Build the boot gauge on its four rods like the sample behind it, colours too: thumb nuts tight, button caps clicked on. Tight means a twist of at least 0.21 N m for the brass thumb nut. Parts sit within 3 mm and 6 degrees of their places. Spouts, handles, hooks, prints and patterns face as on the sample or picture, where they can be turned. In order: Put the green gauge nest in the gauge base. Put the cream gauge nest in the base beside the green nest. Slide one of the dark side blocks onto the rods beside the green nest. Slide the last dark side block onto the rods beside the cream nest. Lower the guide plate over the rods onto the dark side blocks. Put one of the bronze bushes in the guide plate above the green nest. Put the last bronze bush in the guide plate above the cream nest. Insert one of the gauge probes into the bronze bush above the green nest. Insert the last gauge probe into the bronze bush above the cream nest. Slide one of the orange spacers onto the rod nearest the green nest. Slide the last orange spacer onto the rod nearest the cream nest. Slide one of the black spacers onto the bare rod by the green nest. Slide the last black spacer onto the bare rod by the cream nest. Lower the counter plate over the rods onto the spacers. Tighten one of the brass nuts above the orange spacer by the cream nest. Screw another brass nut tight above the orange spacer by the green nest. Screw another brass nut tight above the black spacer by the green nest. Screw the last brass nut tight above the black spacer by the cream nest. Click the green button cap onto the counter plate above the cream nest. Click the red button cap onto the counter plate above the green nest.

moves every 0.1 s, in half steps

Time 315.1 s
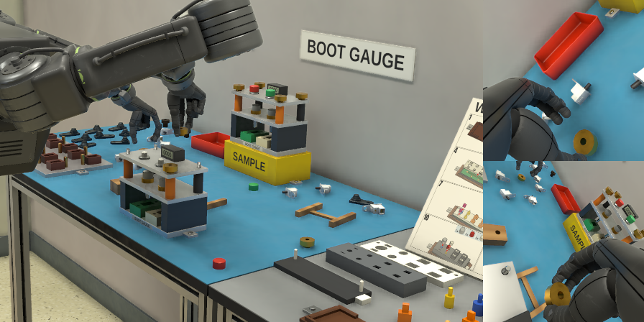C516 R465598642501600500525500597021t513522604i520555605m505556605r492535547l482535543e490538551 L437632753500600500418500442042t512488604i519434605m505433605r492466555l482467550e352562714

R349492484501464502500r500502500e487478545
R363516476501470502500e490490550
R400536480e498508548
R440546484501490502500
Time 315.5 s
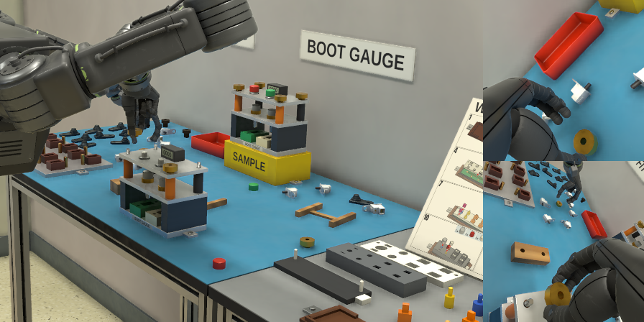C516 R444601640501600500510500600021t513522604i520555605m505556605r492537547l482535542e488535559 L437632753500600500418500442042t512488604i519434605m505433605r492466555l482467550e352562714

R474538492
R490520494
hold
hold
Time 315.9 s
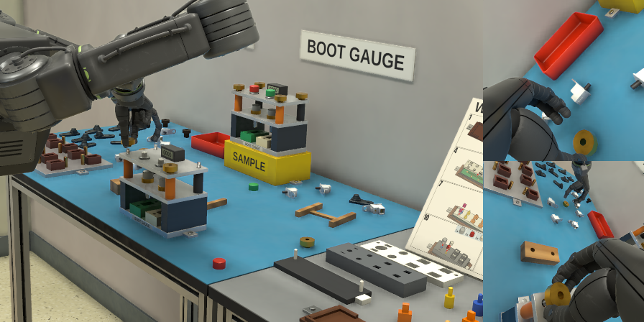C516 R442604639500600500509500600021t513522604i520555605m505556605r492537547l482535542e489538562 L437632753500600500418500442042t512488604i519434605m505433605r492466555l482467550e352562714

hold
hold
R501500497501500497500
R500502496501500495500
R500502496
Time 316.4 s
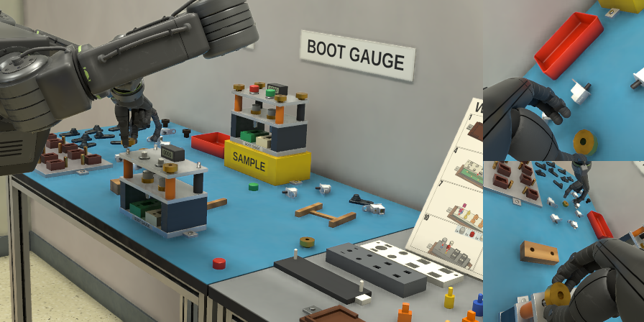C516 R442605639502600501509499600021t513522604i520555605m505556605r492537547l482535542e488537562 L437632753500600500418500442042t512488604i519434605m505433605r492466555l482467550e352562714

R500504496
R501504497
R501506497502500499500
R499508498
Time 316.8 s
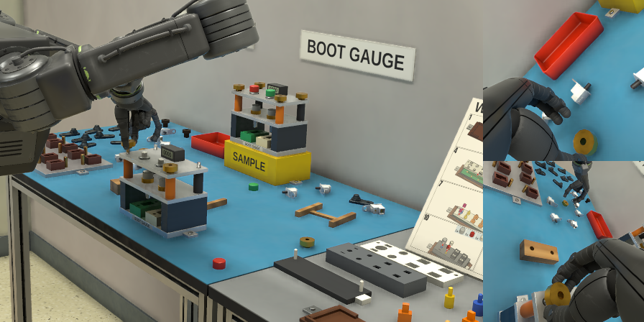C516 R442606639502600501509499600021t513522604i520555605m505556605r492537547l482535542e489538563 L437632753500600500418500442042t512488604i519434605m505433605r492466555l482467550e352562714

R498510497
R498510497
R500510496
R501508497
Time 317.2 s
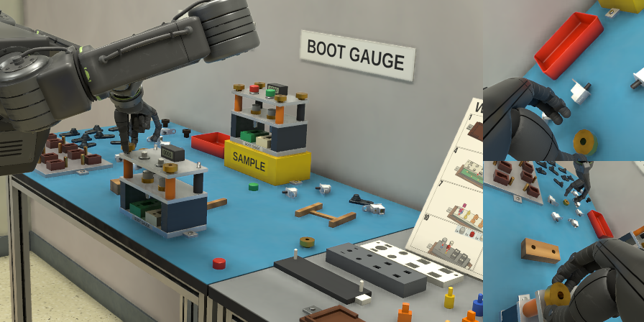C516 R442607639503600501509499600021t513522605i520555605m505556605r492537547l482535542e489539563 L437632753500600500418500442042t512488604i519434605m505433605r492466555l482467550e352562714

hold
hold
hold
R501500497499500503500t501514496i499493498m500494497
R502498499497500506500t500505499i500498499m500498499
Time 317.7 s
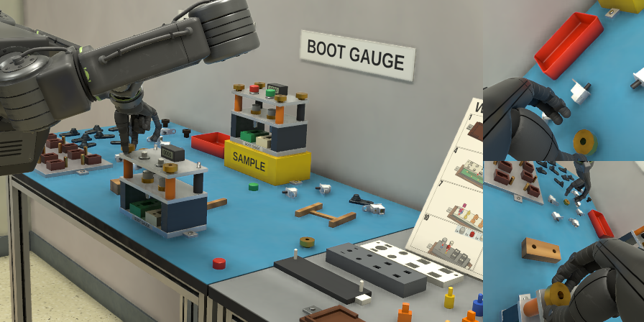C516 R442608639502600501509499600021t513522605i520555605m505555605r492537547l482535542e489540563 L437632753500600500418500442042t512488604i519434605m505433605r492466555l482467550e352562714

Rt500499500i500501500m500501500
Rt500499500i500501500m500501500
Rt500499500i500502500m500502500
R497500499t500498500i500503500m500503500
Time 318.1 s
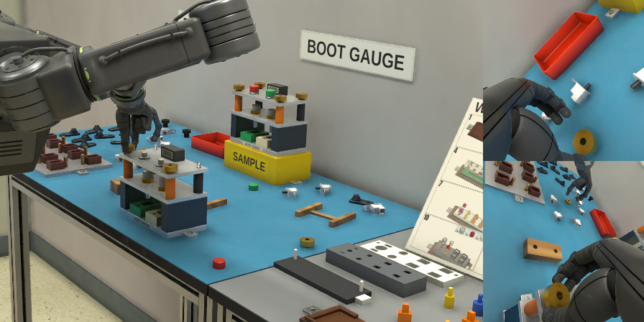C516 R442608639500600500509500600026t513519605i521557605m505557605r492537547l482535542e489540563 L437632753500600500418500442042t512488604i519434605m505433605r492466555l482467550e352562714

R487500513t500495500i500506500m500505500r500499501l500499501
R476502530r500500503
R481500543t500498500i499503500r500499504l500499503
R493500548r500497504l501498504e487498545
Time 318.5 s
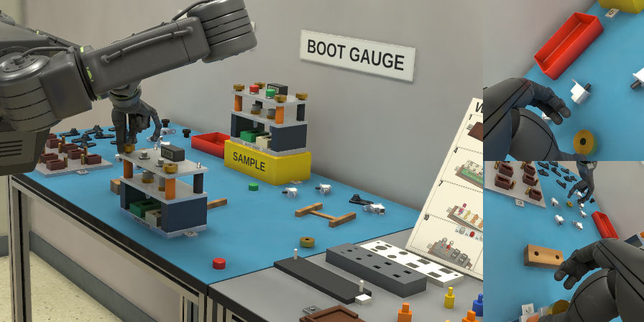C516 R439608644500600499509501600041t514509605i520562605m505562605r492536550l482534545e488540568 L437632753500600500418500442042t512488604i519434605m505433605r492466555l482467550e352562714

R515500542t499506499m501501500r500498505l501499505
R533500532t497510499
R541500511t494511499
R544500488t491510499r500500502l500500502
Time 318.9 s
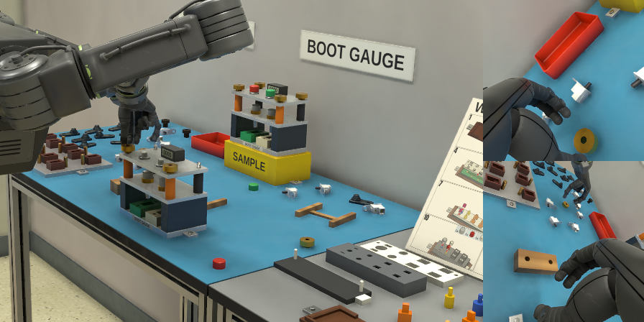C516 R442608649500600499509501600033t521517604i520562605m506563605r492534554l482533549e487540571 L437632753500600500418500442042t512488604i519434605m505433605r492466555l482467550e353562714

R528500465t489504499
R508502451t490498500
R482502450t493494501
R465500460t497490501
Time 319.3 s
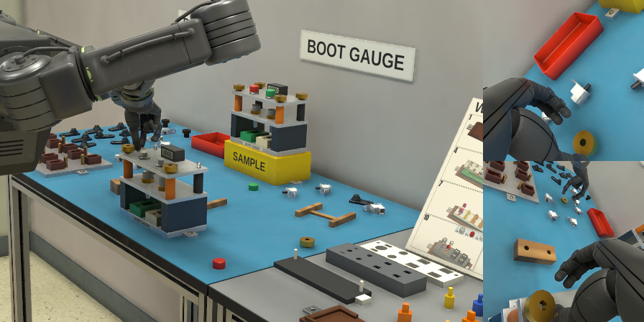C516 R445608643500600500509500600026t505525602i520562605m506563605r492534556l482533550e489541564 L437632753500600500418500442042t512488604i519434605m505433605r492466555l482467550e352562714

R458500483t501489502e493494520
R460500507t506491502
R473500530t510496502
R492500542t512501501
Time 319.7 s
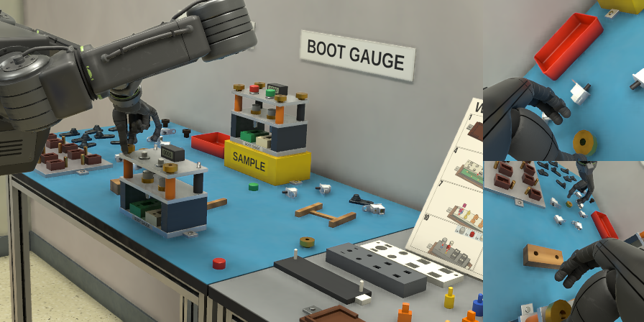C516 R439608644500600500509500600046t507504604i520562605m506563605r492534556l482533550e488540569 L437632753500600500418500442042t512488604i519434605m505433605r492466555l482467550e352562714

R513500541t512508501
R531500533t507515500
R540500513t501518499
R542500489t497516499
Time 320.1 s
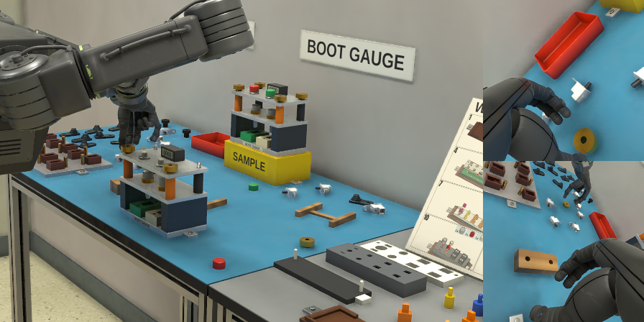C516 R443608649500600499509501600032t524518604i520562605m506563605r492534556l482533550e488540571 L437632753500600500418500442042t512488604i519434605m505433605r492466555l482467550e353562714

R530502464t493509499
R510502450t492501500
R485502451t490494502e505496474
R467502459t489486504
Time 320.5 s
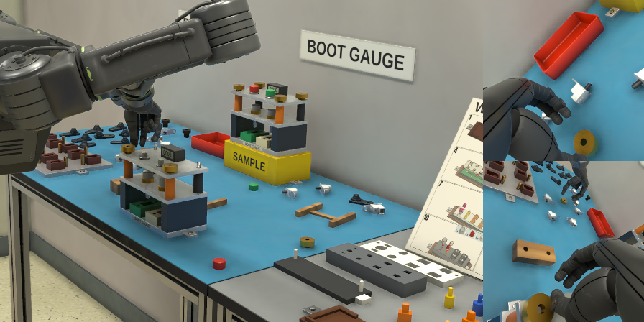C516 R445608644500600500509500600012t514538598i520562605m506563605r492534556l482533550e489541565 L437633753500600500418500442042t512488604i519434605m505433605r492466555l482467550e352562714

R457504479t492478505
R457504498t497470507
R470504516t502464507
R487506529t504459507
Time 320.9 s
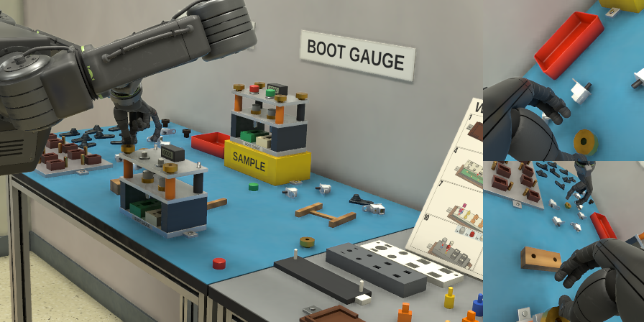C516 R440607645500600500509500600016t506534600i520562605m506563605r492534556l482533550e488540569 L437632753500600500418500442042t512488604i519434605m505433605r492466555l482467550e352562714

R513508539t507458505
R533510536t508461502
R548508511t506467499e506506487
R552506478
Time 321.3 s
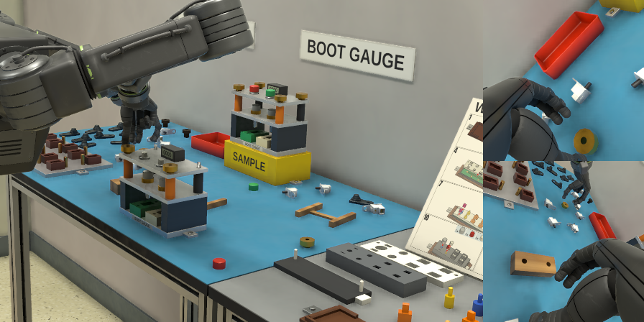C516 R444608651500600499509501600041t524509605i520562605m506563605r492534556l482533550e487540572 L437633754500600500418500442042t512488604i519434605m505433605r492466555l482467550e352562714

R539506444t495481497
R517506423t491480497
R484508421t489475497
R456506438t494476497
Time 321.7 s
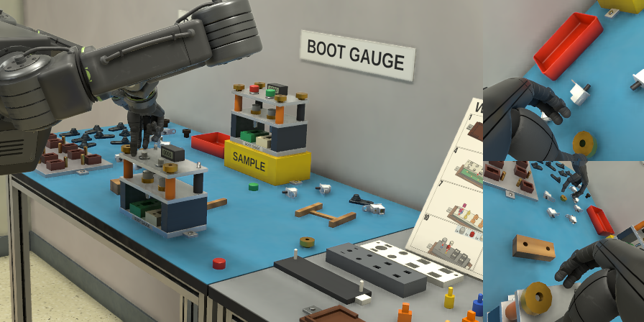C516 R447609643499600500509501600051t515499604i520562605m506563605r492534556l482533550e490541562 L438632753500600500418500443042t512488604i519434605m505433605r492466555l482467550e352562714

R458500469t496506500
Rt498519502
Rt501520501
Rt501513500
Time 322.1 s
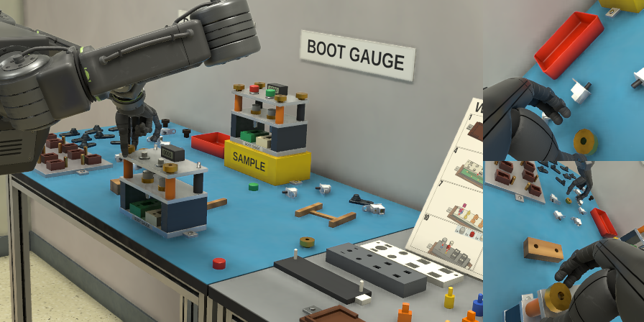C516 R442609639500600500509500600038t512512604i520562605m506563605r492534556l482533550e490541563 L437633753500600500418500442042t512488604i519434605m505433605r492466555l482467550e353562714

Rt501506500
hold
R499498498
R497498502
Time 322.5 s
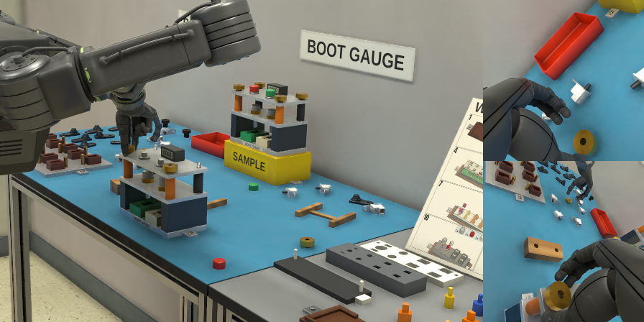C516 R442609639500600500509500600034t512516605i520562605m506563605r492534556l482533550e490541563 L437632753500600500418500442042t512488604i519434605m505433605r492466555l482467550e352562714

R486498515e492494526
R478498529e485494546
R480500542
R493500548
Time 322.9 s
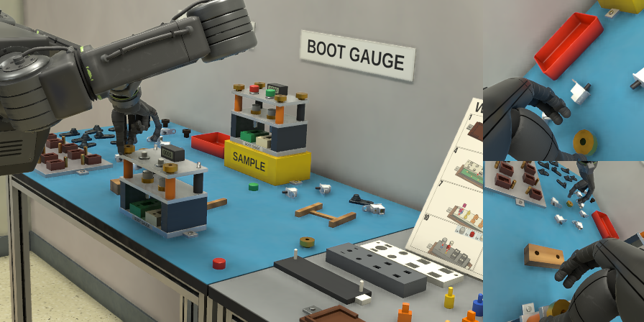C516 R439609644500600499509501600041t513509605i520562605m506563605r492534556l482533550e488540568 L437632753500600500418500442042t512488604i519434605m505433605r492466555l482467550e352562714

R515500545t501507499
R534500534t498510499
R543500510t494511499
R545500485t492510499
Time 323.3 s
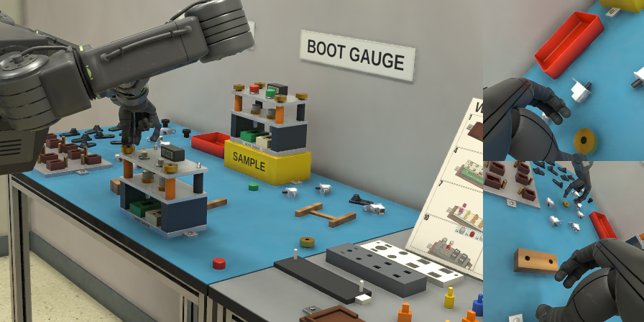C516 R443608649500600499509501600029t518521604i520562605m506563605r492534556l482533550e488541571 L437632753500600500418500442042t512488604i519434605m505433605r492466555l482467550e353562714

R534500459t490504499
R518500440t492498500e511496445
R489500442t493493501
R465498453t497492501
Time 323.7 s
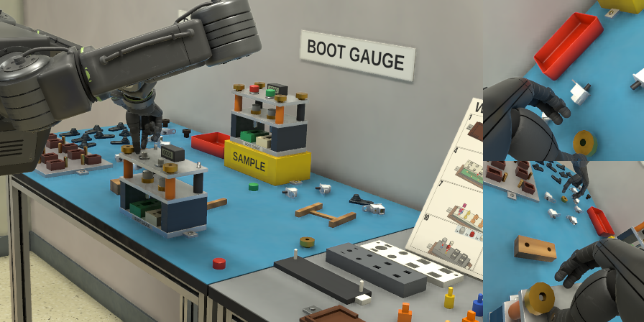C516 R446609641500600500509500600029t508521603i520562605m506563605r492534556l482533550e490541563 L437632753500600500418500442042t512488604i519434605m505433605r492466555l482467550e352562714

R466500474t502494501
R478500487t504496501
R492500495t504498501
hold
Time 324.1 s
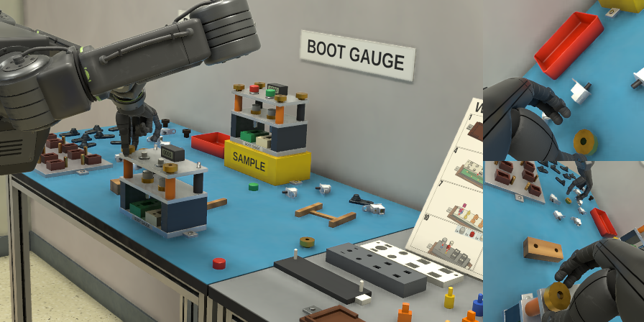C516 R442609639500600500509500600034t512516605i520562605m506563605r492534556l482533550e490541563 L437632753500600500418500442042t512488604i519434605m505433605r492466555l482467550e352562714

hold
R498484497
R498470497500494500500
R498468497500466500500
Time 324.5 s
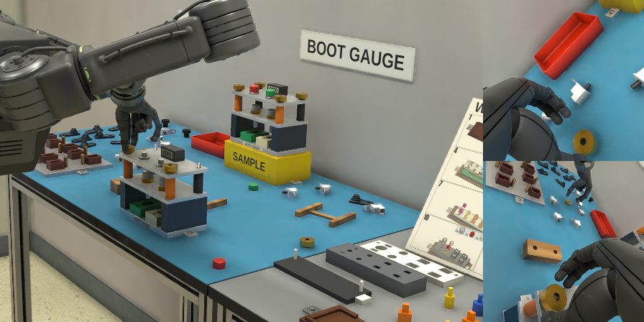C516 R442606639500600500507500600034t512516605i520562605m506563605r492534556l482533550e489539562 L437632753500600500418500442042t512488604i519434605m505433605r492466555l482467550e352562714

R498478497500432500500
R500488496500408500500
R501494497503398501500
R500496500503394501500
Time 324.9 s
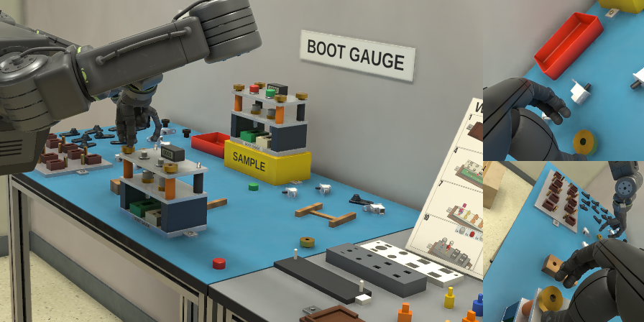C516 R442604638501600499458501591034t512516605i520562605m506563605r492534556l482533550e490539557 L437632753500600500418500442042t512488604i519434605m505433605r492466555l482467550e352562714

R501498502503392501500
R500498500501392502500
R498498497501390502500
R497498495501390502500e501564557
